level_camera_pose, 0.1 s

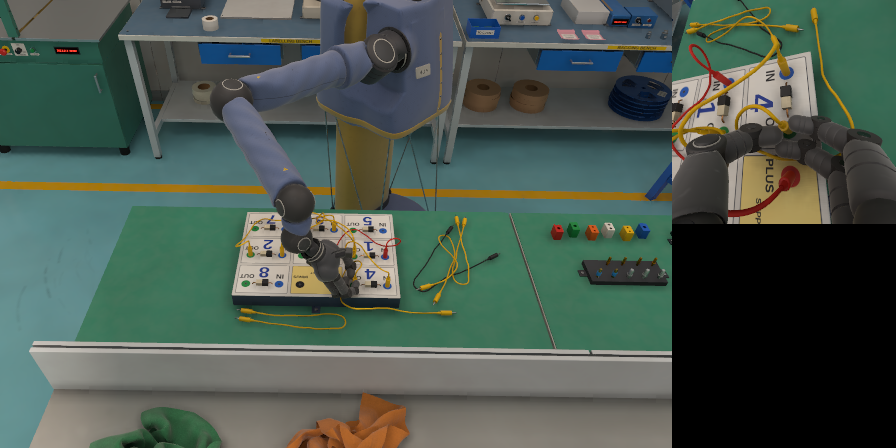R 65 1132 978, 55 81 19, -9 29 -95, 0, tips 0 -13 160, 15 14 163, -15 0 156. Base. Camera 1194, 1 68 73, 100 -2 0
R516783495555581519491529405000t500500500i500500500m500500500 B500500500

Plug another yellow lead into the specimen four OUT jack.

R516783495554582519491529405004t500496500i500504500m500504500
